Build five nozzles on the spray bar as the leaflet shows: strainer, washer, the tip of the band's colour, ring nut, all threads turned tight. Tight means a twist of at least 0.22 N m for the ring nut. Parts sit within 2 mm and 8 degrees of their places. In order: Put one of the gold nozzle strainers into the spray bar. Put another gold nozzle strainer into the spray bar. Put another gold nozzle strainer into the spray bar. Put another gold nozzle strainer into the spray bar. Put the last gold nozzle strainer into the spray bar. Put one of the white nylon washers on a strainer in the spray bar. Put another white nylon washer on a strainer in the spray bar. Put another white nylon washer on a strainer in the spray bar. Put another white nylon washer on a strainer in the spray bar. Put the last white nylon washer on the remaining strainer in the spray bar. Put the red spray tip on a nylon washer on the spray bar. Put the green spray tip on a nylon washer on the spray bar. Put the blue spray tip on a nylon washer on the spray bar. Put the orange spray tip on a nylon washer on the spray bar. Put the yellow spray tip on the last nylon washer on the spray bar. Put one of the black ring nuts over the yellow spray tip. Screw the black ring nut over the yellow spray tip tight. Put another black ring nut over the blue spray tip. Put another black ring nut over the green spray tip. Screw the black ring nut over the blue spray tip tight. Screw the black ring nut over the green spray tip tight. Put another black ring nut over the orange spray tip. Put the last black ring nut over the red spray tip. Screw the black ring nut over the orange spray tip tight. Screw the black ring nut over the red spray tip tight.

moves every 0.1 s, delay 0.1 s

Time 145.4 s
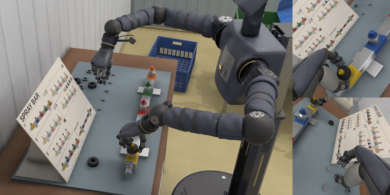C534 R467723609500600500462500407025t515527624i523567626m506567625r490540566l479539560e523681694 L501735517501600500593499464043t515483625i524424625m506424626r490460566l479461560e589669467

L499500499499463501500e491513502
L499500500499457500500
L499499500500453500500
L499499500500451500500
L499500500499450500500
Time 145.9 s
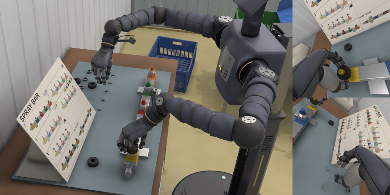C534 R467723609500600500462500407025t515527624i523567626m506567625r490540566l479539560e523681694 L500735517500600501591499540043t515483625i524424625m506424626r490460566l479461560e577672470

L499500500499449500500e456493528
L500500500500449500500
L500500499499449499500e463498530
L501500500499452498500e469492528
L501500500500461499500e476482527
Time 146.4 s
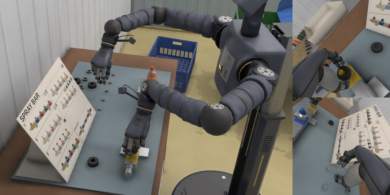C534 R467723609500600500462500407025t515527624i523567626m506567625r490540566l479539560e523681694 L500735517499600500520500598043t515483625i524424625m506424626r490460566l479461560e557670484

L500500500500470500500e484478522
L500499500500480500500
L500499500500489499500e495495507
hold
L500499499
